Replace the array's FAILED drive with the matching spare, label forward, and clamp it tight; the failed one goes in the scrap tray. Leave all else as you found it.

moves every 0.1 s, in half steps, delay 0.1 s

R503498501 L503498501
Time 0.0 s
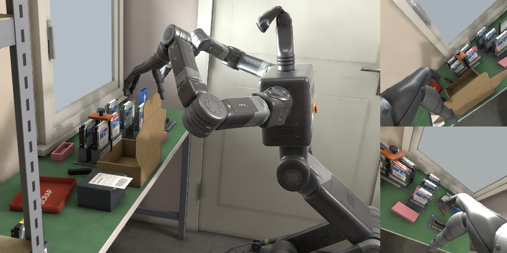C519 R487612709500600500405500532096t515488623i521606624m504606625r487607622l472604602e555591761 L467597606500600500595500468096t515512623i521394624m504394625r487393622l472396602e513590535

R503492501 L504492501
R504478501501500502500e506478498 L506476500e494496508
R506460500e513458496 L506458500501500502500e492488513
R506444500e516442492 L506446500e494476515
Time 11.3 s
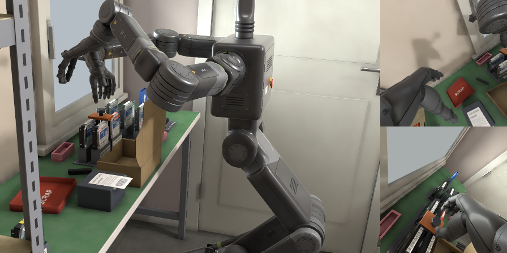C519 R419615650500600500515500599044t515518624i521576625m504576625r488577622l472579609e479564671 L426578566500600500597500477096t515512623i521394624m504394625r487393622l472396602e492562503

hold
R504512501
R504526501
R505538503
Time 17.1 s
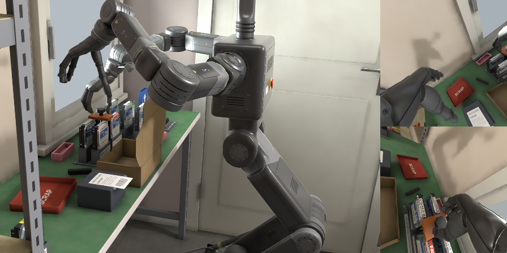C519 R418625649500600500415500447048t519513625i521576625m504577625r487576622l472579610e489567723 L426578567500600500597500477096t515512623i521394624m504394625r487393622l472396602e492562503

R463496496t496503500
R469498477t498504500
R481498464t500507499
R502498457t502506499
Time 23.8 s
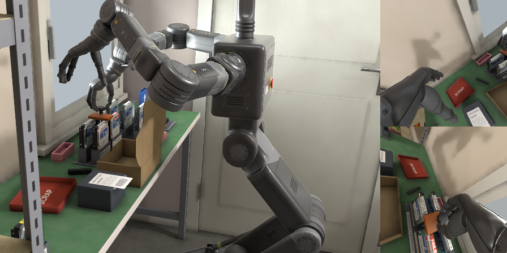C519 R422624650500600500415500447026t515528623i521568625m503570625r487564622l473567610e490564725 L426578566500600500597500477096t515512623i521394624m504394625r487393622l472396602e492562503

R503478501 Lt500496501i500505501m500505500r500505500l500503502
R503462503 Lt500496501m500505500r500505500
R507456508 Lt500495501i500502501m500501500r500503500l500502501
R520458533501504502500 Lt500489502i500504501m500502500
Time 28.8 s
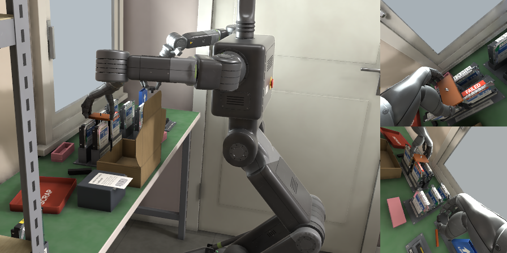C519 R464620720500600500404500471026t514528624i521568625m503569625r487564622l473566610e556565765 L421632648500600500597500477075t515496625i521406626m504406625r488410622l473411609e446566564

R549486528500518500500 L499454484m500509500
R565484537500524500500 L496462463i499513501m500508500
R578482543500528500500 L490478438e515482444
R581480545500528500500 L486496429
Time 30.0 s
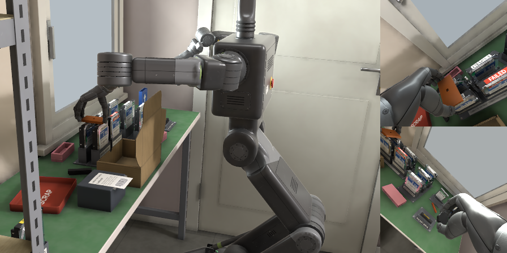C519 R492614736500600500400500505026t514528624i521568625m503569625r487564622l473566610e591572759 L417630633500600500597500477075t515496625i521407626m504407625r488411622l473410609e450565550

L501500497
Lt500487500i500508501m500505500
Lt500498500i500501500m500501500
Lt500501500i500499500m500499500r500499500l500499500
L499500498t500501500i500499500m500498500r500498500l500498499
Lt500501500i500498500m500498500r500497500l500498499
Lt500502500i500498500m500497500r500497500l500496499
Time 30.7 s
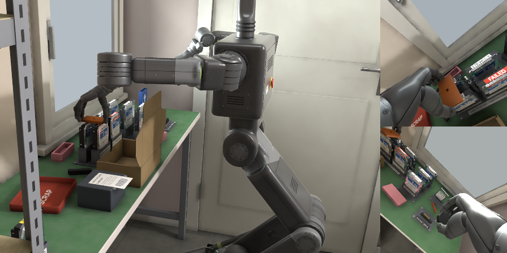C519 R492614736500600500400500505026t514528624i521568625m503569625r487564622l473566610e591572759 L417630633500600500597500477079t515499625i521405625m504405625r488411622l473410609e450565550

Lt500506500i500496500m500496500r500492500l499493497
Lr500491500l499492497
Rt503518495m501493499 Lt500504500l499493497
hold
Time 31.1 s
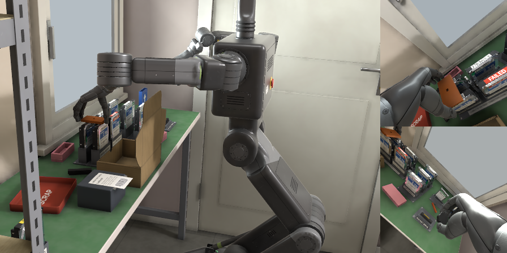C519 R492614736500600500400500505026t514528624i521568625m503569625r487564622l473566610e591572759 L417630633500600500597500477088t515504625i521401625m504401625r488402622l473404607e450565550

R501498497500502500500
hold
L499494498
L501488497
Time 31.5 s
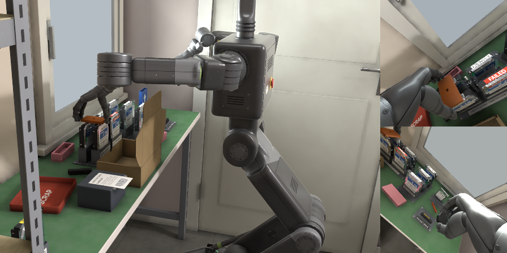C519 R492614736500600500400500506026t515528624i521568625m504569626r487564622l473566610e591572759 L417630633500600500597500477090t515505625i521400625m504401625r488400622l472400605e450565550

L501482497
L501474497
L499474498
L499482498
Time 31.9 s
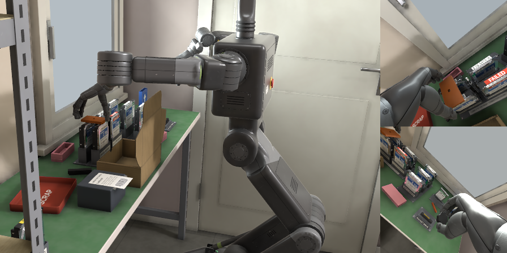C519 R492614736500600500400500506026t515528624i521568625m504569626r487564622l473566610e591572759 L418627633500600500597500477090t515505625i521400625m504401625r488400622l472400605e450564549

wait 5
L499500498
hold
hold
hold
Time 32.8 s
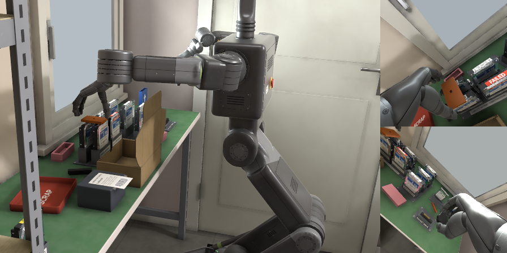C519 R492614736500600500400500506026t515528624i521568625m504569626r487564622l473566610e591572759 L417625633500600500597500477090t515505625i521400625m504401625r488400622l472400605e450563549

L503500508t500497500i500504500m500505500r500504500l500503502
L508500516t500491500i500510500m500510500r500510500l500508504
L511502526t500490500i500511500m500512500r500512500l500509504
L514502529t500491500i500511500m500512500r500512500l500508503e491496529
L517504537t499491500i500511500m500512500r500512500l500510501e489492542
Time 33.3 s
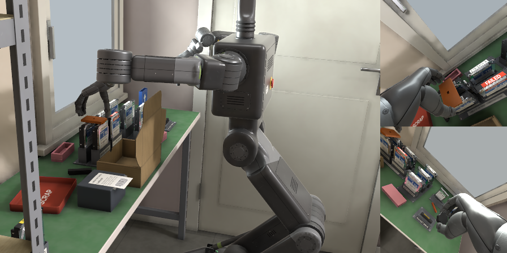C519 R492614736500600500400500506026t515528624i521568625m504569626r487564622l473566610e591572759 L419626636500600500597500477072t516497625i521410626m504410625r488409622l472407608e449563552

R499496498 L518502540t499491500i500511500m500512500r500512500l500512500e489498542
L520502548t500491500i500511500m500512500r500512500l500510499e488502553
L524506551t500492500i500510500m500505500r500505500l500510500
L524506553t500491500i500506500m500505500r500505500l500506500
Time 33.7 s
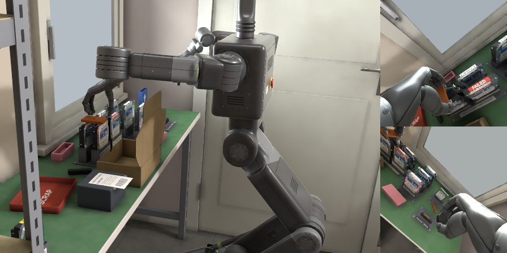C519 R492614736500600500400500506026t515528624i521568625m504569626r487564622l473566610e591572759 L422627645500600500597500477047t515487625i521424626m504425625r488424622l472422609e447563561

L524506551t500497499i500503499r500504500l500504500
L520504548t502481495i500512497m500508498
L521504544t500496500i500501500m501500500
L517502537t501489498i500505499m500502499
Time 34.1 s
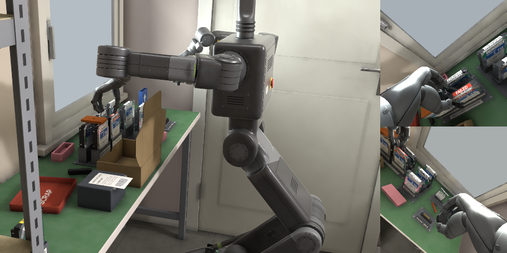C519 R492614736500600500400500506026t515528624i521568625m504569626r487564622l473566610e591572759 L427628656500600500597500477029t515476624i521433624m504431625r488430622l472428609e446564572

L514502529t499505502i500495501m500498501
L512500523e500498532
Rm501493497 L510500518e501498527
L505498509e501496515
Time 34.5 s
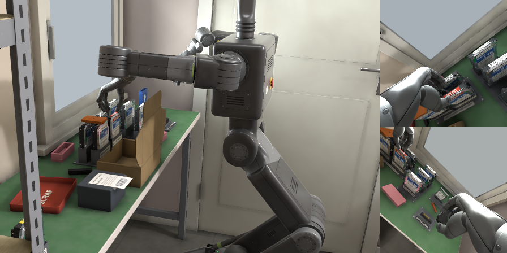C519 R492614736500600500400500506026t515528624i521568625m504569626r487564622l473566610e591572759 L430629663500600500597500477026t515473624i521432625m504431625r488430622l472428609e445565579

Lt500501500
hold
hold
L499510498
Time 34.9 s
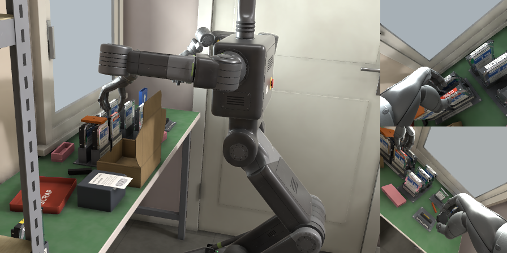C519 R492614736500600500400500506026t515528624i521568625m505569625r487564622l473566610e591572759 L431629664500600500597500477029t515475625i521431625m504431625r488430622l472428609e446565580

L499522498
L501532497
L501534497
L499532498
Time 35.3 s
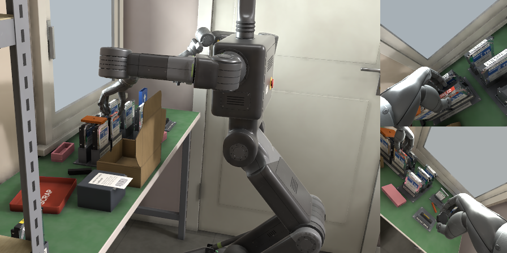C519 R492614736500600500400500506026t515528624i521568625m505569625r487564622l473566610e591572759 L431634664500600500597500477029t515475625i521431625m504431625r488430622l472428609e445567580

L499524498
L499514498
L499506498
Lm500497501
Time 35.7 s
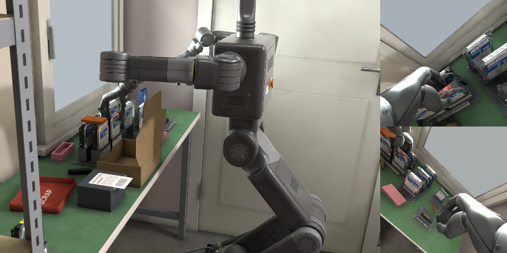C519 R492614736500600500400500506026t515528624i521568625m505569625r487564622l473566610e591572759 L431638664500600500597500477028t515475625i521431625m504433625r488430622l472428609e445570581

hold
Lm500496501
Lt500494500i500504500m500499500r500505500l500505500
hold
Lt500495500i500504500r500505500l500505500
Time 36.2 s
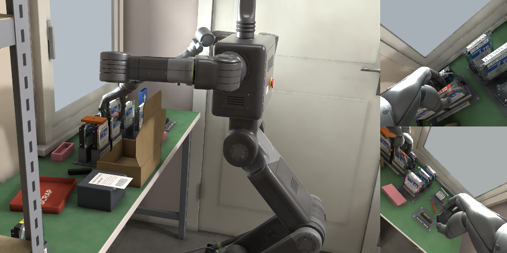C519 R492614736500600500400500506026t515528624i521568625m505569625r487564622l473566610e591572759 L431638664500600500597500477025t515473625i521433625m504432625r488433622l472431609e445571581

Lt500495500i500498500r500500499l500505500
Lt501491498i500504499m500501500r500502499l500503500
Lt503472489i500515496m500506498r500504499
Lt506458477i499524491m500512496r501506498
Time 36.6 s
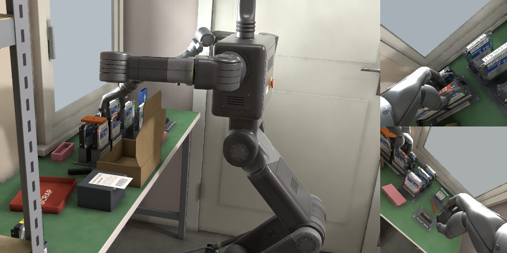C519 R492614736500600500400500506026t515528624i521568625m505569625r487564622l473566610e591572759 L431638664500600500597500477020t515469625i521434625m504433625r487434622l472436609e445571581

Lt507455472i499526489m501513495r501508498
L497490497t507454472i499527489m501515495l500501500
L497472497l500502500
L497450499i497528488m500515494e501468502
L500426500t505455472r500508497e502452499
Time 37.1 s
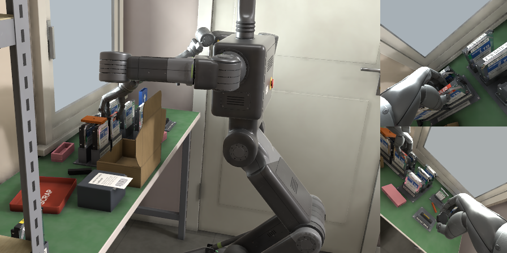C519 R492614736500600500400500506026t515528624i521568625m505569625r487564622l473566610e591572759 L431637664500600499597499477017t517467624i523435625m505434625r488434622l472437609e445570581

L502414499
L504398499
L504390499
L501386497
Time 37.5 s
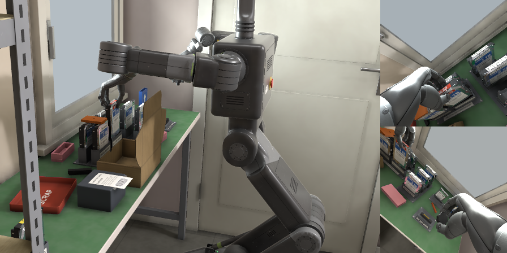C519 R492614736500600500400500506026t515528624i521568625m505569625r487564622l473566610e591572759 L431623664500600500597500477017t517467624i522435625m504435625r487435621l472438609e446562579

L500392494e510446492
L496388487500502500500e512444485
L490402465497510499500e512454460
L479430433494522496500e511474427
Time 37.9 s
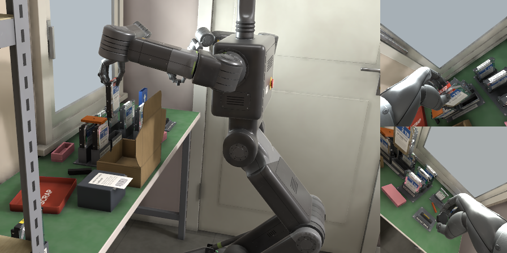C519 R492614736500600500400500506026t515528624i521568625m505569625r487564622l473566610e591572759 L431600663500600500597500476017t517466624i522434625m504435625r487436621l472438609e448551577

L472466406494532494500e512498399
L466488393494536494500e515518389
L465500391494536494500e522526389
L467502395492538494500t503455472r501506499e527528398
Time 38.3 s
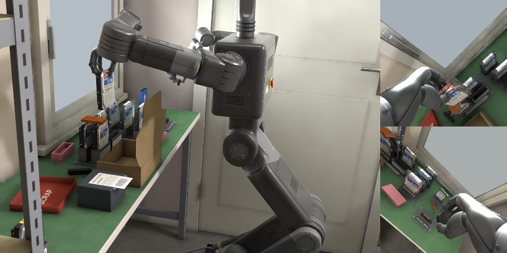C519 R492614736500600500400500506026t515528624i521568625m505569625r487564622l473566610e591572759 L425592647503600496591496458017t517466624i522434625m504435625r487436621l472438609e450549559

L467500395492538494500e532524407
L467502395492538494500e534526414
L466502393492536494500t503456473i498529487r501507498e536524425
L468504393492538494500e536522433
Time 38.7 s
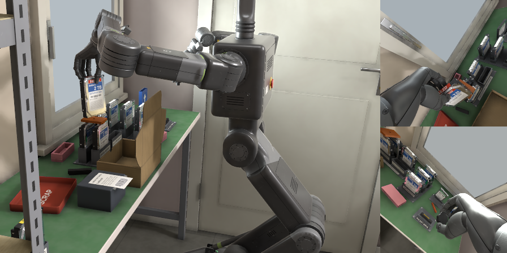C519 R492614736500600500400500506026t515528624i521568625m505569625r487564622l473566610e591572759 L418593625505599490577489437017t517466624i522434625m504435625r488436622l472438609e456554540

L468504393492538494500e534520444
L466500393492538496500e531516454
L467502395492538494500e526514464
L467502395492538494500e520512472
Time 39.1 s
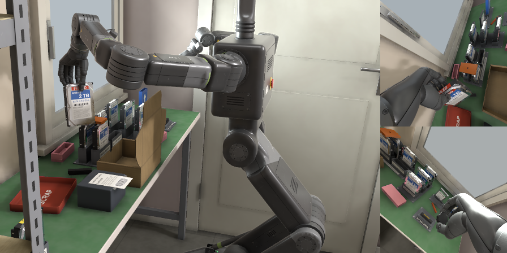C519 R492614736500600500400500506026t515528624i521568625m505569625r487564622l473566610e591572759 L411594603505598483557483420017t517467624i524435625m504435625r488435622l472438609e462559528

L467504395492538494500e514510480
L467502395492538494500e509508489
L468504395492538494500e504502494
L469506396492538494500
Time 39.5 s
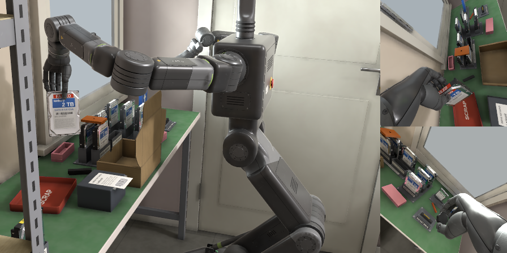C519 R492614736500600500400500506026t515528624i521568625m505569625r487564622l473566610e591572759 L403595582504597477534477409017t517467624i524435625m504435625r488435622l472438609e465561523

L470518398492536494500
L470536405492534494500
L476558422492530496500
L482580441493524498500t502455473r500508497
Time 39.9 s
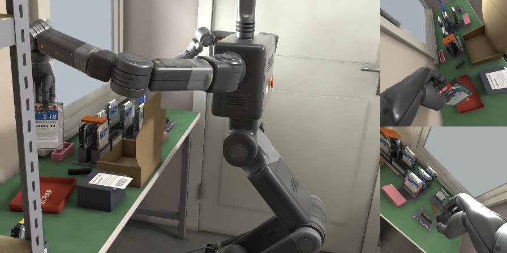C519 R492614736500600500400500506026t515528624i521568625m505569625r487564622l473566610e591572759 L397600561502596472509472404017t517467624i524435625m504435625r488435622l472438609e464562524

L490590463496516499500e498530501
L494592481e498530501
Re499504503 L498578494e498526501
L502556499e501520497
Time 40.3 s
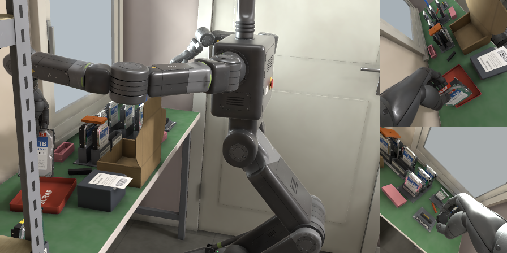C519 R492614736500600500400500506026t515528624i521568625m505569625r487564622l473566610e591572759 L393618552499595470497470405017t517467624i524435625m504435625r488436622l472438609e463569525

L503534501e501512497
Le498504501
hold
hold
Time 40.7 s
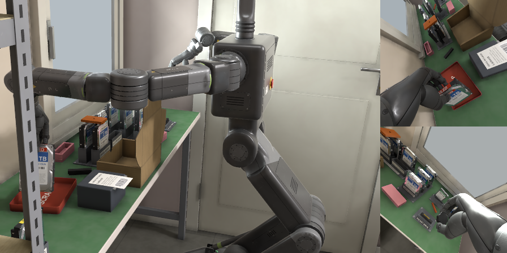C519 R492614736500600500400500506026t515528624i521568625m505569625r487564622l473566610e591573759 L393627551499595469497469405017t517467624i524435625m504435625r488436622l472438609e463572525

hold
L503514503497502499500
Rt503519494m499493497 L502532506495504497500
L503546509491506499500t501456474i496529487m501515493
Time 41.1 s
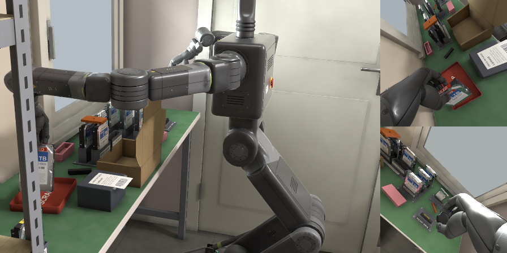C519 R492614736500600500400500506026t515528624i521568625m505569625r487564622l473566610e591572759 L393628552499595469497469405017t517467624i524435625m504435625r488436622l472438609e463572525

L502542512489504499500
L501538516483504499500
L501530521479502501500
L501522527473500501500e482498523
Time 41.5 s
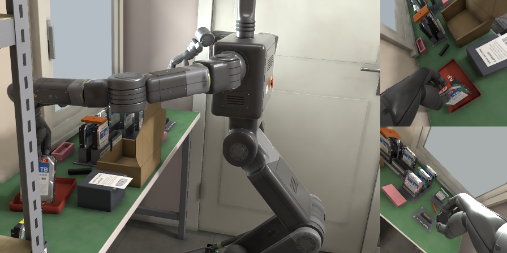C519 R492614736500600500400500506025t516528624i521568625m503568624r487564622l473566610e591572759 L393638553499592462494462408017t517467624i522435625m505435625r488436622l472438609e461575528

L503520533468500500500e479494530
L501518535465500501500e473496539
L501520535465500501500e473500545
L503526533466500501500e474506547
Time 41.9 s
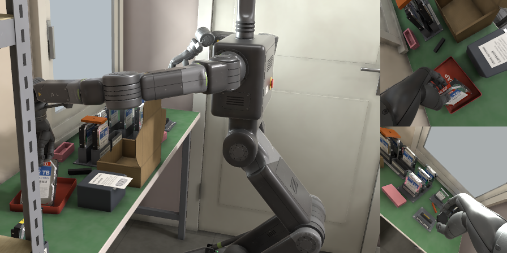C519 R492614736500600500400500506025t516528624i521568625m503568624r487564622l473566610e591573759 L394642559498583444494444418017t517467624i522435625m505435625r488436622l472438609e457575534

Rt501518494m501494498 L502528531475500500500e479510543
L502538525485500501500e482516536
L503546520e491522524
L501550510e497524516
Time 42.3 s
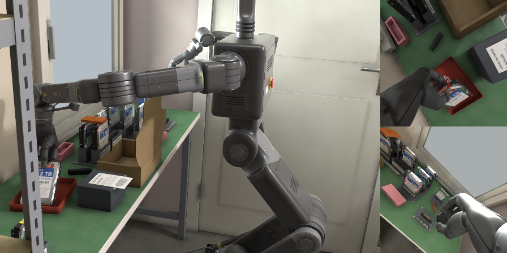C519 R492614736500600500400500506025t516528624i521568625m504569624r487564622l473566610e591573759 L394648565498571430494430429017t516467624i522435625m505435625r488435622l472438609e453577543

L503546501e496524512
L501530496e499514504
L502516493i498531486r502510497l501503500e499508498
Le502504493
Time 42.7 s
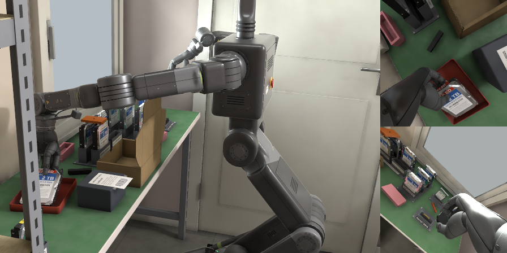C519 R492614736500600500400500506026t516528624i521568625m504569624r487564622l473566610e591573759 L394655567498570428494428431018t514467623i522434626m505434626r487433622l472437609e452580547

hold
L501506491t505457475i500531486l501501499
L501512489t502476491i500516495m500509497r500505498l501501500
Lt501500500i501500500m500501500r499500500l500500501
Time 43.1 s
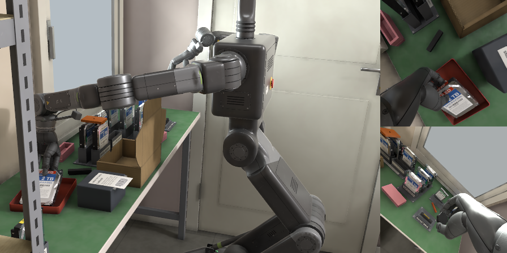C519 R492614736500600500400500506026t516528624i521568625m504569624r487564622l473566610e591573759 L394656567498569428494428431018t513467623i520433626m505434626r489433623l472437609e452580547

Lt500501500i500499500m500499500r500499500l500499500
Rt500518495 Lt500501500i500499500m500499500r500499500l500499499
Lt500500499i499499499m500498499r501498500l500498499
Lt500501499i499498499m500498499r500498500l500498500
